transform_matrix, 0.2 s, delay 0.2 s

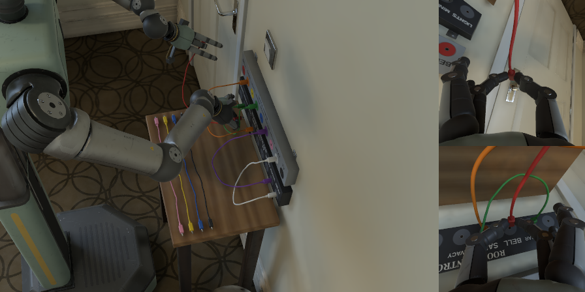R 626 105 106, 56 23 -79, -16 97 17, 7, tips 0 -13 144, 23 77 145, 0 11 147, -23 78 145. L 550 333 258, 66 28 -70, -54 82 -19, 7, tips 0 12 145, 23 -78 145, 0 -12 146, -23 -78 146. Base. Camera 241 -971 1551, 17 55 -82, 97 -24 4
right matrix: -0.810 -0.164 0.563 0.626 -0.034 0.972 0.235 0.105 -0.586 0.171 -0.792 0.106; gripper: 0.007; thumb: 0.000 -0.013 0.144; index: 0.023 0.077 0.145; middle: 0.000 0.011 0.147; ring: -0.023 0.078 0.145
left matrix: -0.518 -0.541 0.663 0.550 -0.503 0.819 0.275 0.333 -0.692 -0.191 -0.696 0.258; gripper: 0.007; thumb: 0.000 0.012 0.145; index: 0.023 -0.078 0.145; middle: 0.000 -0.012 0.146; ring: -0.023 -0.078 0.146
base: 0.000 0.000 0.000

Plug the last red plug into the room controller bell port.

right matrix: -0.813 -0.155 0.561 0.627 -0.027 0.973 0.229 0.106 -0.582 0.171 -0.795 0.106; gripper: 0.000; thumb: 0.000 0.001 0.138; middle: 0.000 -0.014 0.134; ring: -0.023 0.077 0.146
left matrix: -0.517 -0.541 0.663 0.550 -0.504 0.819 0.275 0.333 -0.692 -0.192 -0.696 0.259; gripper: 0.000; thumb: 0.000 -0.004 0.138; index: 0.023 -0.078 0.146; middle: 0.000 0.011 0.134
